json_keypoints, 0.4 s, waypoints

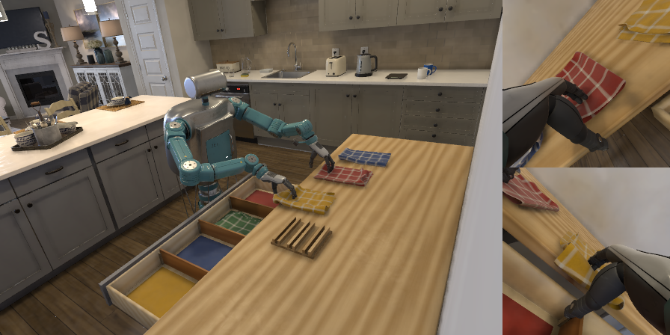R 651 -146 858, 36 0 -93, 93 0 36, 86, tips 15 -3 125, 21 97 125, 4 98 125. L 692 140 880, -6 0 -100, -100 0 6, 86, tips 15 3 124, 21 -97 125, 4 -98 125. Base. Camera 1324 -1215 1616, -56 71 -43, 81 58 -11
{"right": {"points": [608.2, -146.1, 969.9, 601.8, -146.1, 838.9, 700.5, -146.0, 876.7], "thumb": [15.0, -3.2, 124.7], "index": [21.3, 97.4, 125.1], "middle": [4.1, 97.6, 125.1]}, "left": {"points": [699.6, 139.9, 1000.1, 639.0, 140.2, 883.7, 744.8, 140.0, 876.9], "thumb": [14.8, 3.4, 124.4], "index": [21.2, -96.9, 125.4], "middle": [4.0, -98.4, 125.4]}, "base": [0.0, 0.0, 0.000]}

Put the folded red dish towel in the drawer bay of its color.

{"right": {"points": [597.5, -146.2, 965.5, 593.9, -146.4, 834.6, 691.0, -146.2, 873.8], "thumb": [15.1, -2.8, 124.7], "index": [21.8, 96.2, 125.3], "middle": [4.1, 96.8, 125.3]}, "left": {"points": [668.9, 140.0, 993.4, 616.3, 140.4, 873.4, 721.4, 140.1, 873.4], "thumb": [14.9, 3.3, 124.4], "index": [21.1, -96.6, 125.4], "middle": [4.3, -96.6, 125.0]}}
